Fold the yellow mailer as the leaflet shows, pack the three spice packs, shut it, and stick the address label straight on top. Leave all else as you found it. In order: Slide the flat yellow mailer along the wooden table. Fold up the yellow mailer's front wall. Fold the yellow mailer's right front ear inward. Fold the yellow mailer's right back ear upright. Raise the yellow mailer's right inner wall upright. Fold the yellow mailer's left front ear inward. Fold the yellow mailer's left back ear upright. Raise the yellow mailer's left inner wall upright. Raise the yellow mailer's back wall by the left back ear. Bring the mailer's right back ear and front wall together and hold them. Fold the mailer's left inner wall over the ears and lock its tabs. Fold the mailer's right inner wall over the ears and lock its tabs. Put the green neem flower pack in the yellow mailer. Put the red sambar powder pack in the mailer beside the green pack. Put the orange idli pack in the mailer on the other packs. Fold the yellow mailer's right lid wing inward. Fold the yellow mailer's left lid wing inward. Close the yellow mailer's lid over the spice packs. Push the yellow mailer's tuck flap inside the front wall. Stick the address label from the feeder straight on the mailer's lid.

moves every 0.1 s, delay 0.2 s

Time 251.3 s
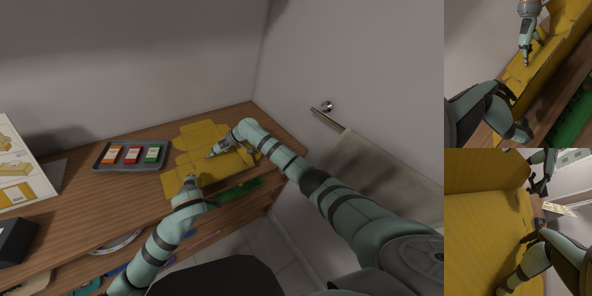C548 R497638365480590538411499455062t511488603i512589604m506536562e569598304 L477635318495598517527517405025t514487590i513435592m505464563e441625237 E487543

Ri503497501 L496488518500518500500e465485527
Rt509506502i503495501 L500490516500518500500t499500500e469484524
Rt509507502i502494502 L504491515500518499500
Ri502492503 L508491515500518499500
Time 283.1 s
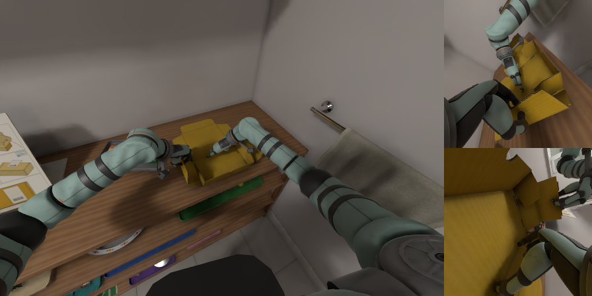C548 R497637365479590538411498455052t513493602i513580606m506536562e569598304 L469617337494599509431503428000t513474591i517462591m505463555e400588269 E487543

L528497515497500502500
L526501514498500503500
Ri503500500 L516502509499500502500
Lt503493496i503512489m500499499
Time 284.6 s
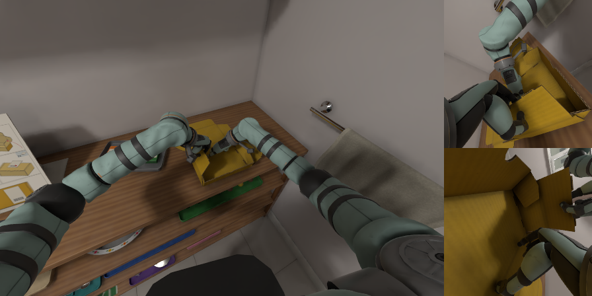C548 R496637365479590538411498455052t513493602i513580606m506536562e568598305 L483614344489599504431495428000t512474590i516460592m505462552e415583281 E487543

Ri504500500 L484495493503500497500t500503500i500498501
L491491496502500497500t500505500i499493501m500500501
Ri504501500 L495489497502500497500t500509500i498484500m500501505
L495488498502500498500t500511501i497480499m500502506
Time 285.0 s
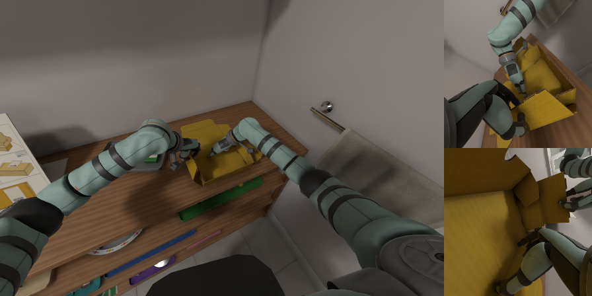C548 R497637365479590538411498455052t513493602i513580606m506536562e569598304 L475613340494599509431503428004t512477590i516458592m505462552e406586274 E487543

L495488498502500498500t500513504i498483499m500501506
Ri503501500 L495489498t501508503m500500505
L497494499501500499500t501503500m500500504
Lt499498498
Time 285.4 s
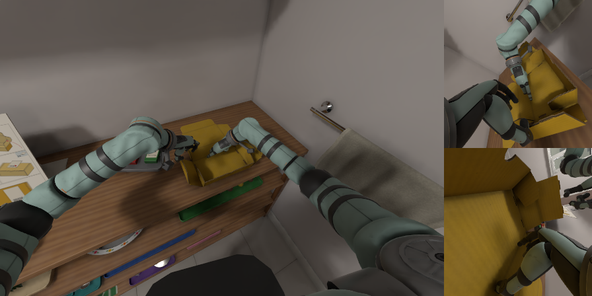C548 R496637365479590538411498455052t513493602i513580606m506536562e569598304 L472608339498599513431508428025t512489592i514439592m505464558e402585272 E487543

L500499500t499497498
Ri503500500 Lt500496499
Lt501496499
hold
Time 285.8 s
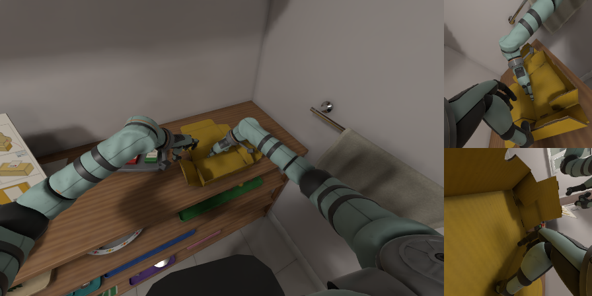C548 R497637365479590538411498455052t513493602i513580606m506536562e569598304 L472607338499599514431509428028t512490591i513435592m505464562e401585272 E487543

hold
Ri503499501 Li500499501
Lt501502505i500495506m500500507
Ri503498501 Lt502509511i501487512m499492525
Lt501518512i503481511m498468539
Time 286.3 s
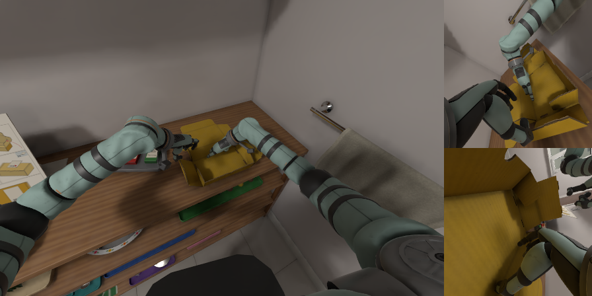C548 R497637365479590538411498455052t513493602i513580606m506536562e569598304 L472607338498599514431509428025t513487591i513434592m505464562e401585272 E487543

Lt502520507i504485506m499449533
Lt499514502m499461518
Li502497500m500477503
Lt498503500m500489500
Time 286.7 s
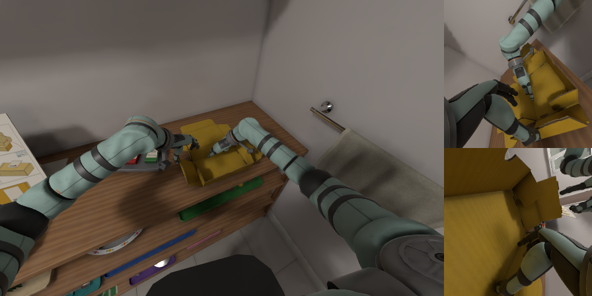C548 R497637365479590538411498455052t513493602i513580606m506536562e569598304 L472607338498599514431509428073t515506604i516413605m504427605e401585272 E487543

hold
Li500499500
hold
hold
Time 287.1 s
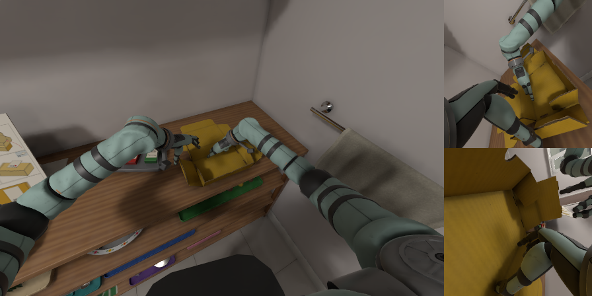C548 R497637365479590538411498455052t513493602i513580606m506536562e569598304 L472607338498599514431509428081t513510603i518411604m503410606e401585272 E487543

L497497509499504501500t500497501i500503501m500503500
L495494518499508503500t500492501i500509501m500509500
L495493521499509503500t500489501i500512501m500512500
L495494521499509503500t500488501i500510500m500511500
L494494521499509504500t500489500i500509499m500511500
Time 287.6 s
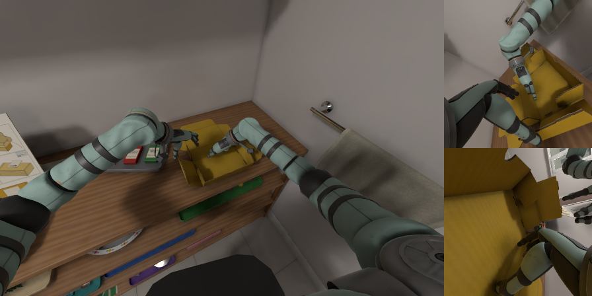C548 R497637365479590538411498455052t513493602i513580606m506536562e569598304 L470606343497599513426506433075t513505605i517418606m503416606e402582274 E487543

L494494521499509504500t500490500i500509500m500512500
L495500522498508503500t500490500i500510500m500512500
L495506524497506502500t500491500i500505500m500505500
L496511524497505501500t500497500i500504500m500504500
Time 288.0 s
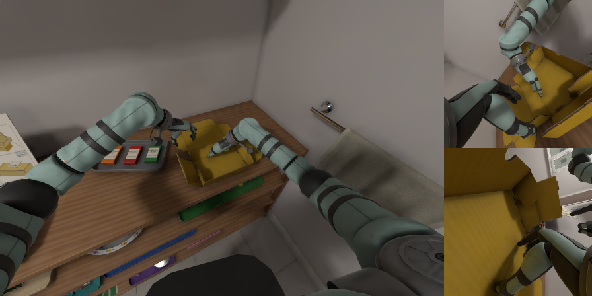C548 R497637365479590538411498455052t513493602i513580606m506536562e569598304 L468604353493599511417501444049t513492605i517431606m503431606e407576280 E487543

L497515522496504501500t500497500
L497519519496503501500t500498499i500504499m500503499
L497521515498502500500t501488497i500510498m500505498
L498524508499501500500t500499500i501500500m500501500
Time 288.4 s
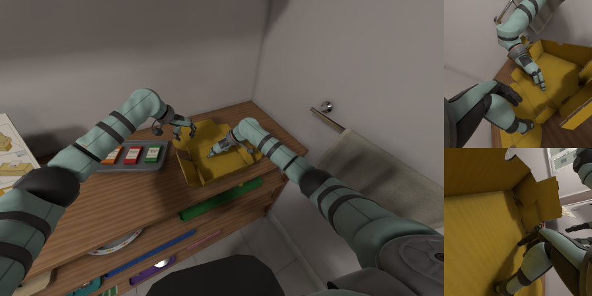C548 R497637365479590538411498455052t513493602i513580606m506536562e569598304 L466610363492600505413496451037t513486605i517436606m504436606e416574285 E487543

L499524502i500497501m500499501
L500515500i500495501
hold
hold
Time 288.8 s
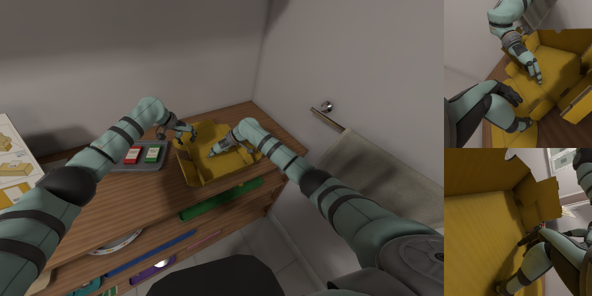C548 R496637365479590538411498455052t513493602i513580606m506536562e569598304 L465620365493600503412495453033t513483604i518438605m504438605e423575287 E487543

hold
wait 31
L499508500t500493500i500506500m500506500
L499517500
L500519500i500506500m500506500
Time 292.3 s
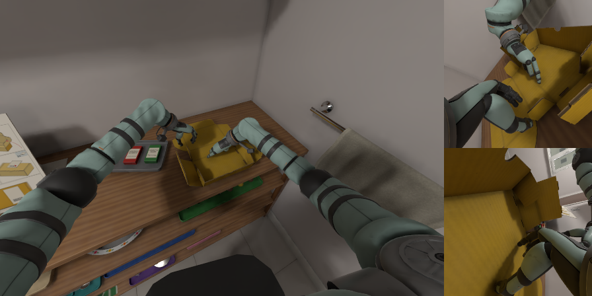C548 R496637365479590538411498455052t513493602i513580606m506536562e569598304 L465620366492600504412495453034t513484605i518437606m504437606e423576287 E487543

L500517500t500495500i500506500m500506500
Ri504499500 L500511500t500495500i500506500m500506500
Li500506500m500506500
Lt500495500i500506500m500506500
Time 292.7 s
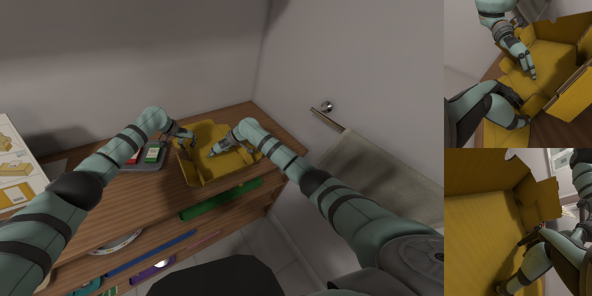C548 R496637365479590538411498455052t513493602i513580606m506536562e569598304 L465628366493600503412495453020t513477605i518444606m504444606e426579286 E487543

Lt500495500i500506500m500506500
Ri503498501 Lt500495500i500506500m500506500
Ri503497501 Lt500494500i500507500m500506500
Lt500494499m500505499
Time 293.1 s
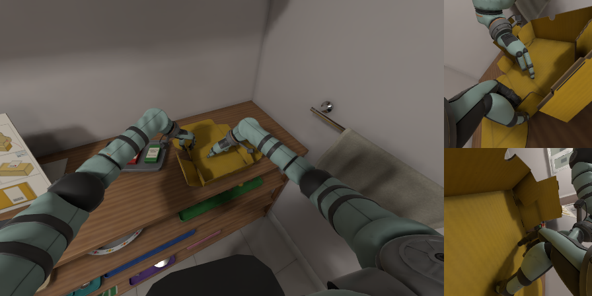C548 R496637365479590538411498455053t513493602i513580605m506536562e569598304 L465629366492600503412495453007t513471605i518451606m504452606e426579286 E487543

Ri503496501 Lt500496498i500504498m500502498
Lt501488495i499507496m500504497
Lt502481492i499511494m500506496
Ri503495501 Lt502479491i499512494m501507496
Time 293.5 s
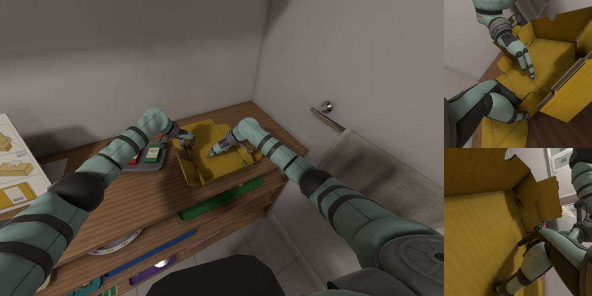C548 R496637365479590538411498455052t513493602i513580605m506536562e569598304 L465629366492600504412495453000t513469605i518456606m503456606e426579286 E487543

Lt502480492i499512495
hold
Lt502481492
Ri503494502
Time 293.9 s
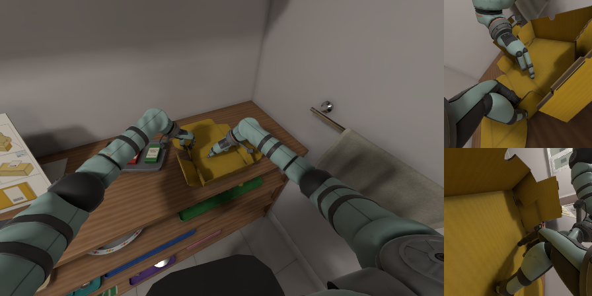C548 R496637365479590538411498455053t513493602i513580606m506536562e569598304 L465629366492600504412495453000t513467604i518457605m504456605e426580286 E487543

hold
hold
Ri503495501
Ri503496501 L499499500
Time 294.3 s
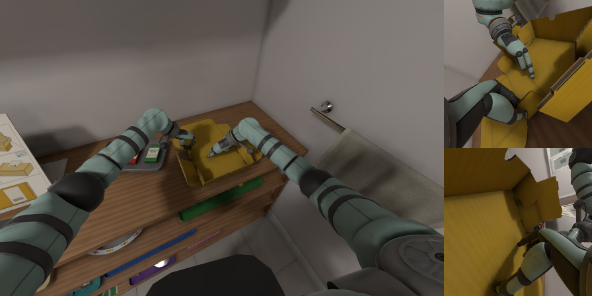C548 R496637365479590538411498455052t513493602i513579606m506536562e569598304 L465629366492600504412495453000t513467604i516457605m505456605e426580286 E487543

Ri503497500 L499498500
hold
Ri503498500
hold
hold
